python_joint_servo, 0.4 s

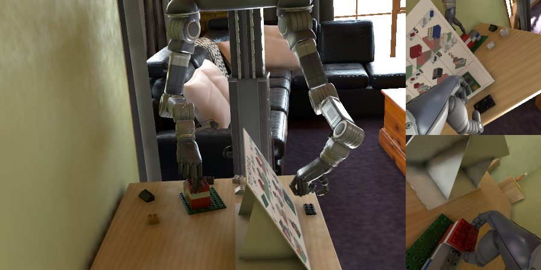R joints 30 19 -54 86 11 -60 -4, 522 -99 89, 6 -11 -99, 89 45 0, 57, tips 13 10 124, 24 83 126, 6 83 125, -10 42 56, -22 42 51. L joints 33 39 -26 45 53 -86 -99, 519 274 48, 0 0 -100, -18 98 0, 26, tips 16 -19 106, 16 -75 108, 6 -43 74, -10 -40 66, -22 -39 60. Torso joints 649. Base. Camera 2005 336 777, -92 -24 -32, -23 97 -8
right.servo_j([0.528, 0.329, -0.944, 1.500, 0.185, -1.039, -0.073])
right.gripper.move(0.057)
right.move_thumb(0.013, 0.010, 0.124)
right.move_index(0.024, 0.083, 0.126)
right.move_middle(0.006, 0.083, 0.125)
right.move_ring(-0.010, 0.042, 0.056)
right.move_little(-0.022, 0.042, 0.051)
left.servo_j([0.583, 0.680, -0.450, 0.780, 0.921, -1.498, -1.736])
left.gripper.move(0.026)
left.move_thumb(0.016, -0.019, 0.106)
left.move_index(0.016, -0.075, 0.108)
left.move_middle(0.006, -0.043, 0.074)
left.move_ring(-0.010, -0.040, 0.066)
left.move_little(-0.022, -0.039, 0.060)
torso.move(0.649)
base.move(0.000, 0.000, 0.000)

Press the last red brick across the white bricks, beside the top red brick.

right.servo_j([0.524, 0.322, -0.944, 1.461, 0.183, -0.998, -0.079])
right.gripper.move(0.043)
right.move_thumb(0.017, 0.046, 0.116)
right.move_index(0.022, 0.064, 0.122)
right.move_middle(0.005, 0.065, 0.121)
right.move_ring(-0.011, 0.042, 0.057)
left.servo_j([0.579, 0.684, -0.450, 0.771, 0.922, -1.496, -1.738])
left.move_thumb(0.016, -0.018, 0.106)
left.move_index(0.016, -0.075, 0.107)
left.move_little(-0.021, -0.039, 0.060)
